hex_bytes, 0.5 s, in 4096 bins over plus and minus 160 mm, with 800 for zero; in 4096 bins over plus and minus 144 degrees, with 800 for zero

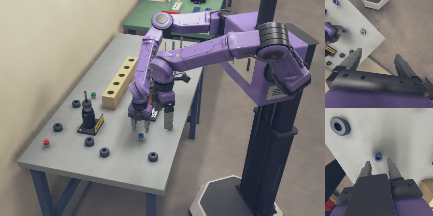R -81 1059 1270, 1 100 0, -97 1 23, 48. L 14 804 1033, 0 100 0, 33 0 -94, 94. Base. Camera 1125, 1 60 80, 100 -1 0

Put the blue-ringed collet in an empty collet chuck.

80E8049667FB8037FE90C800800800800800800000800800800
